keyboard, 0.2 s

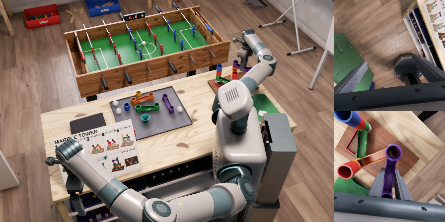R 487 1466 1819, 0 100 0, 64 0 77, 24. L -316 1110 652, 0 100 0, 3 0 100, 128. Base. Camera 1610, -1 72 70, 100 2 0

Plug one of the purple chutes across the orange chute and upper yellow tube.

R> r1 z18
